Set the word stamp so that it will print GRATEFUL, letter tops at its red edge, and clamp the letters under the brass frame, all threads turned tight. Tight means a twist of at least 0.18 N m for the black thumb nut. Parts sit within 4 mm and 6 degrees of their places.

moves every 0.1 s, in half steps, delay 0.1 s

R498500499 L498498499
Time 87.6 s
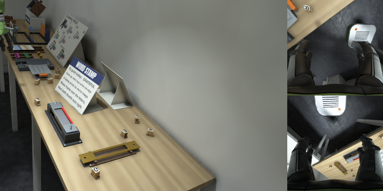C526 R393593409500600500499500600126t518426647i518574647m482574647r482426647e345558355 L357603512500600500501500400126t518574647i518426647m482426647r482574647e334563442

B503501504
B511503514
B522506528
B532510542
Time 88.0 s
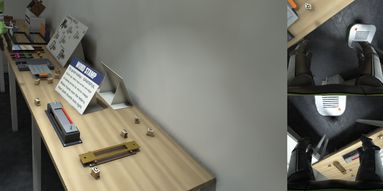C526 R394593411500600500496500600126t518426647i518574647m482574647r482426647e348558356 L356603514500600500504500400126t518574647i518426647m482426647r482574647e335563443

B542514554
B550517564
B555519572
B558520577
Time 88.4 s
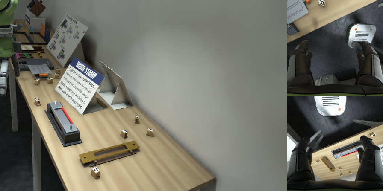C526 R411593434500600500478500597126t518426647i518574647m482574647r482426647e376558372 L354603527500600500522500403126t518574647i518426647m482426647r482574647e346563454

B559521578
B558521577
B554519573
B549517566
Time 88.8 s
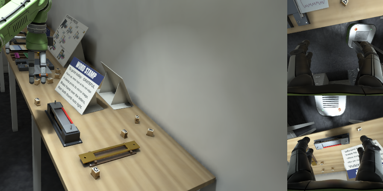C526 R422593460500600500459500591126t518426647i518574647m482574647r482426647e396558389 L348603541500600500541500409126t518574647i518426647m482426647r482574647e353563465

B543514556
L497498495 B533511543
B523507530
B511503515
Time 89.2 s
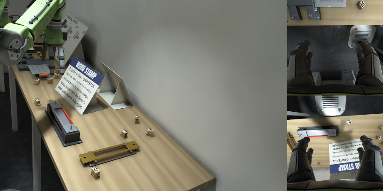C526 R427593483500600499446500584126t518426647i518574647m482574647r482426647e415558411 L342604551500600500554500416126t518574647i518426647m482426647r482574647e359563479

R496496491
hold
hold
hold
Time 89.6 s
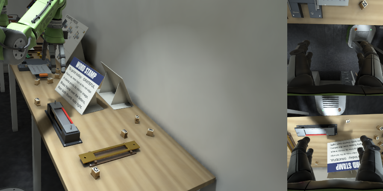C526 R426593482500600500445500583126t518426647i518574647m482574647r482426647e416558412 L341603550500600500555500417126t518574647i518426647m482426647r482574647e359562479

hold
hold
hold
hold
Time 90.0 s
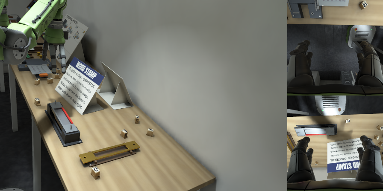C526 R427593483500600500445500583126t518426647i518574647m482574647r482426647e416558412 L341604551500600500555500416126t518574647i518426647m482426647r482574647e359563479

hold
R523500492500508500500t500504500i500496500m500496500r500504500 L522498510500518500500t500496500i500504500m500504500r500496500
R552504489500518500500t500509500i500491500m500491500r500509500 L549498527500538500500t500490500i500510500m500510500r500490500e495508519
R581506485500528500500t500512500i500488500m500488500r500511500 L575496542502556499500t500488500i500512500m500512500r500488500
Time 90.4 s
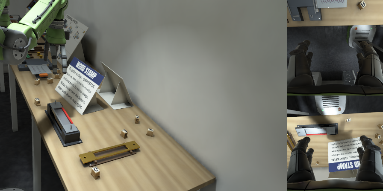C526 R430593482500600500448500585126t518428647i518571647m482571647r482429647e416558412 L344603552500600500548500412126t518572647i518428647m482428647r482572647e359563480

R597508482502534499500t500510500i500489500m500489500r500511500 L589496551502568499500t500490500i500511500m500511500r500489500
R604508475502536499500t500507500i500489500m500489500r500511500 L598494556500574500500t500493500i500511500m500511500r500489500
R603510467500538500500t500505500i500489500m500489500r500511500 L598494556499574498500t500494500i500511500m500511500r500489500
R597508456499538498500t500505500i500489500m500489500r500511500 L597494554501574497500t500495500i500511500m500511500r500489500
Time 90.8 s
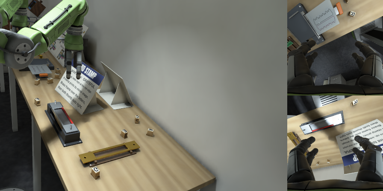C526 R449595478499600501469499595100t518441647i518557647m482557647r482443647e420560412 L362603563499600499503499400100t518559647i518443647m482443647r482557647e359563488

R593510447499538498500t500506500i500489500m500489500r500511500 L597494554503576497500t500494500i500511500m500511500r500489500
R590508442499538498500t500507500i500489500m500489500r500511500 L597494554504576498500t500493500i500511500m500511500r500489500e528480560
R589508440499540498500t500508500i500489500m500489500r500511500e519502494 L595494555502576499500t500492500i500511500m500511500r500489500
R589508440499540498500t500509500i500489500m500489500r500511500e522500495 L596494557501576497500t500492500i500512500m500512500r500488500
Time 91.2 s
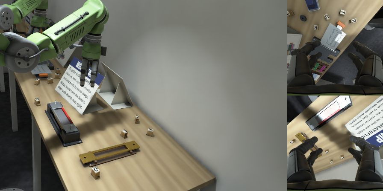C526 R468597468499600500496500600079t518449647i518544647m482544647r482456647e424562412 L382602575499600500451499413079t518551647i518456647m482456647r482544647e364559501

R589510440499538498500t500509500i500488500m500488500r500512500e527502497 L598494556501576497500t500491500i500512500m500512500r500488500
R589510440499538498500t500509500i500489500m500489500r500511500e530498500 L598494556503576497500t500491500i500511500m500511500r500489500
R589508440499538498500t500509500i500494500m500494500r500506500e535496500 L596494557503574497500t500491500i500505500m500505500r500495500
R591508437499540498500t500511500i500496500m500496500r500505500e540492502 L596494557503574497500t500488500i500504500m500504500r500496500
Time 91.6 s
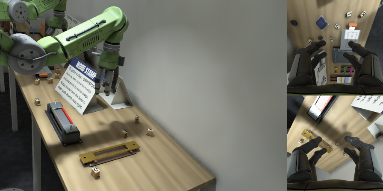C526 R487599456499600500524500597055t518460647i518531647m482531647r482469647e429561411 L402602586499600499414499450055t518540647i518469647m482469647r482531647e373554515

R589508438499538498500t500504499i500498499m500498499r500502499e543492499 L592498552504572498500t500499499i500503499m500503499r500497499
R588510441499538498500t500507499i500487497m500487497r500513497 L572514541504558498500t500493499i500514497m500514497r500486497
R583514445499536498500t500503500i500499500m500499500r500501500 L549530529501540497500t500497500i500501500m500501500r500499500
R564526455499528498500t500505500 L523528514501520497500
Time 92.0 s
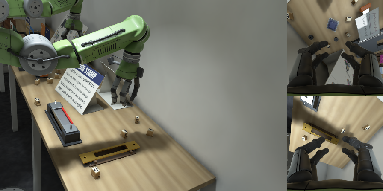C526 R505601444499600500549500587039t518468646i518524646m482524646r482476646e438560411 L419604596499600499400499492040t518532646i518477645m482477646r482523645e383548527

R539536470501518497500 L507516506t500497500
R515530485501508497500 L497506499
R502516495i500501500m500501500
L495500498502500499500
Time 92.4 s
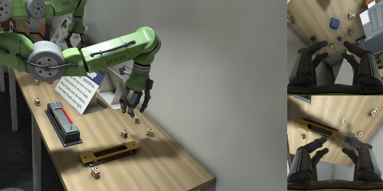C526 R513607439500600500559500581040t518472646i518528647m482528647r482473647e444564410 L421607597500600500400500498040t518528646i518473647m482473647r482527647e385549529

R498502501
L500498500
hold
hold
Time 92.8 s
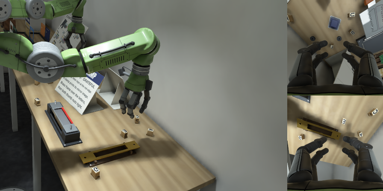C526 R513608439500600500559500581040t518472646i518528647m482528647r482473647e444564410 L421607598500600500400500498040t518528646i518473647m482473647r482527647e385549529

hold
hold
hold
R497498497 L497498497
L496496495
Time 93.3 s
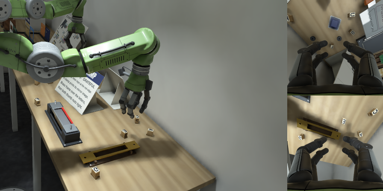C526 R513608439500600500559500581040t518472646i518528647m482528647r482473647e444564410 L421607597500600500400500498040t518528646i518472647m482472647r482527647e385549529

R498498496
hold
hold
hold
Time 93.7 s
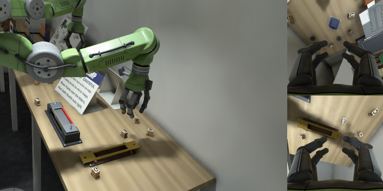C526 R513608439500600500559500581040t518472646i518528647m482528647r482473647e444564410 L421607597500600500400500498040t518528646i518472647m482472647r482527647e385549529

B499496504
B494485517
B489469534
B484456548
B483450554
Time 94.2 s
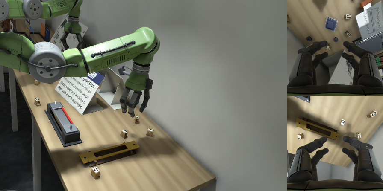C526 R513608441500600500555500584040t518472646i518528647m482528647r482473647e446564407 L414608595500600499400500494040t518528646i518472647m482472647r482527647e381549523

B484453551
B488464538
B493481521
hold
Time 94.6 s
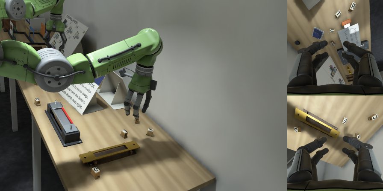C526 R517608438500600501542499591040t518472646i518528647m482528647r482473647e454564399 L396605576500600501402500479040t518528646i518472647m482472647r482528647e373549504

hold
hold
hold
hold
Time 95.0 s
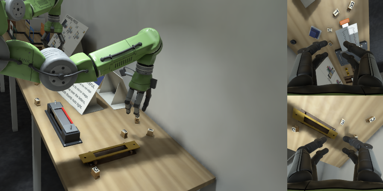C526 R516608443500600500541500591040t518472646i518528647m482528647r482473647e454564400 L395608580500600499402500479040t518528646i518472647m482472647r482528647e373549505

hold
hold
L500502502
hold
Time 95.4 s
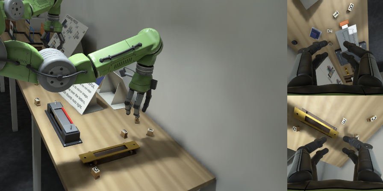C526 R516608440500600501542499591040t518472646i518528647m482528647r482473647e454564399 L395606577500600501402500479040t518528646i518472647m482472647r482528647e373549504

hold
R508510510500472500500 L502512481500490500500
R522522518500442500500 L508524459500480500500
R533534528500418500500 L515542437500468500500
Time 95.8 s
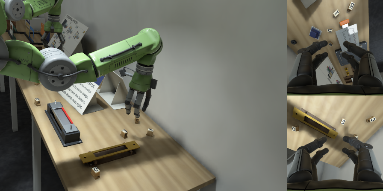C526 R517608442500600500536500593040t518472646i518528647m482528647r482473647e454564400 L395608578500600500403500477040t518528646i518472647m482472647r482528647e373550503

R538538533500408500500 L519552428500460500500
R539540537502404498500 L521560424500456500500
R537538537502404498500 L519560426500456500500
R535538538502402498500 L517562429498458500500
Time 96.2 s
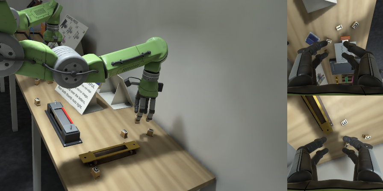C526 R524616449499600499476501597040t518472646i518528647m482528647r482472647e461563405 L399618564500600500412500452040t518528646i518472647m482472647r482528647e372560492

R535538538502402500500 L515564435498464498500
R537542537502402500500 L511558455500474498500
R536546535502408498500 L506548472500486500500
R528550527503428497500 L502530489
